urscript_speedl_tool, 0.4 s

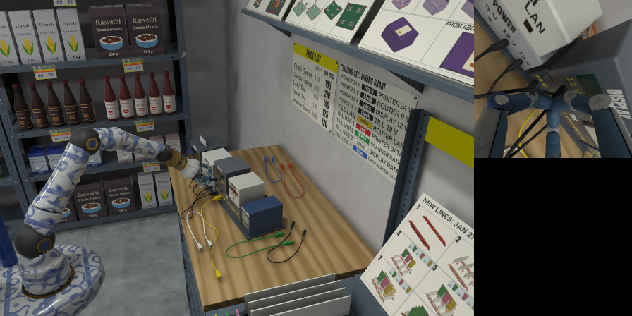R -133 830 1390, 67 68 29, 66 -37 -66, 0, tips 0 -10 134, 4 2 132, -8 5 134. Base. Camera 1790, -1 46 89, 100 2 0

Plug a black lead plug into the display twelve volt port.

speedl(in_tool([-0.007, -0.001, -0.004, 0.01, 0.00, -0.01]), a=5)
rq_move(247)
set_thumb([0.000, 0.000, 0.000])
set_index([0.000, 0.000, 0.000])
set_middle([0.000, 0.000, 0.000])
set_base([0.000, 0.000, 0.000])
